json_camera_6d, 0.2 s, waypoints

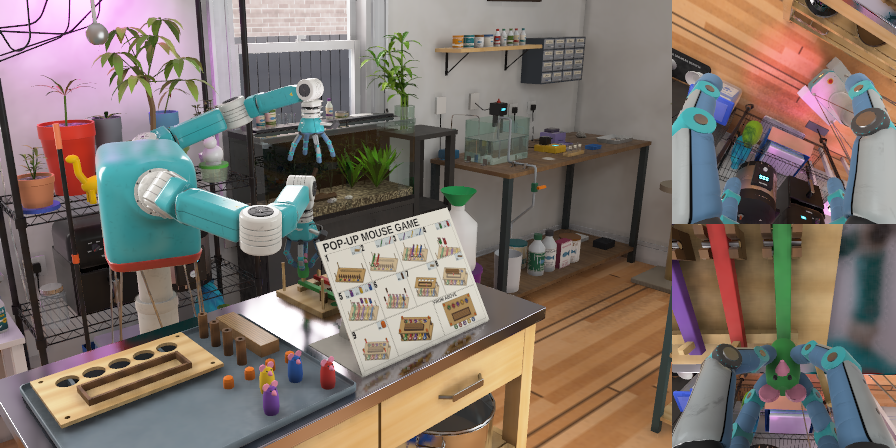R -89 109 1746, 1 95 32, -100 -2 8, 24, tips 0 -18 122, 17 0 123, 0 20 122, -21 0 122. L -79 -224 2096, 2 96 29, 35 27 -90, 126, tips 0 73 123, 73 0 123, 0 -73 123, -73 0 123. Base. Camera 1625, -2 -96 -29
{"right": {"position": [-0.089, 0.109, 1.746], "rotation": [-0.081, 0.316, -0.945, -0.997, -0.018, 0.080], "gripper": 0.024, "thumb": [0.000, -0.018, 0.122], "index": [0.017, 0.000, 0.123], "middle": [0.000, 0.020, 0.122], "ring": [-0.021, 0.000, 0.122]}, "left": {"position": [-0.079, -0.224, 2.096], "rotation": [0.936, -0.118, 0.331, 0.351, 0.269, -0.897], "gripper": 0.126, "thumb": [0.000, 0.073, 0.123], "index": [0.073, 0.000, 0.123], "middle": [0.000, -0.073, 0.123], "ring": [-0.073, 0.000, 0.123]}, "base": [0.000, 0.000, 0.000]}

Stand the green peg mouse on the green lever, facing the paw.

{"right": {"position": [-0.090, 0.115, 1.748], "rotation": [-0.081, 0.316, -0.945, -0.997, -0.018, 0.079], "gripper": 0.009, "thumb": [0.000, -0.010, 0.119], "index": [0.003, 0.000, 0.116], "middle": [0.000, 0.007, 0.116], "ring": [-0.008, 0.000, 0.117]}, "left": {"position": [-0.079, -0.224, 2.096], "rotation": [0.936, -0.118, 0.331, 0.351, 0.269, -0.897], "gripper": 0.126, "thumb": [0.000, 0.073, 0.123], "index": [0.073, 0.000, 0.123], "middle": [0.000, -0.073, 0.123], "ring": [-0.073, 0.000, 0.123]}, "base": [0.000, 0.000, 0.000]}
